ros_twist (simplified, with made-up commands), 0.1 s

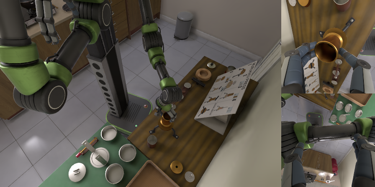R 111 -395 1627, 0 0 -100, 18 -98 0, 126, tips 0 -75 146, 12 74 147, -12 74 147. L 469 -283 1046, 30 -8 -95, -92 24 -31, 52, tips 0 35 145, 12 -35 146, -12 -34 147. Base. Camera 516 -705 1901, -25 50 -83, 91 41 -3

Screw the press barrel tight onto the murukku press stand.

right_twist: {linear: {x: 0.000, y: 0.000, z: 0.000}, angular: {x: 0.00, y: 0.00, z: 0.00}}
right_gripper: {position: 0.126}
right_thumb: {thumb_x: 0.000, thumb_y: 0.000, thumb_z: 0.000}
right_index: {index_x: 0.000, index_y: 0.000, index_z: 0.000}
right_middle: {middle_x: 0.000, middle_y: 0.000, middle_z: 0.000}
left_twist: {linear: {x: 0.005, y: 0.005, z: -0.001}, angular: {x: -0.02, y: 0.01, z: -2.09}}
left_gripper: {position: 0.037}
left_thumb: {thumb_x: 0.000, thumb_y: 0.000, thumb_z: 0.000}
left_index: {index_x: 0.000, index_y: 0.000, index_z: 0.000}
left_middle: {middle_x: 0.000, middle_y: 0.000, middle_z: 0.000}
cmd_vel: {linear: {x: 0.000, y: 0.000}, angular: {z: 0.00}}
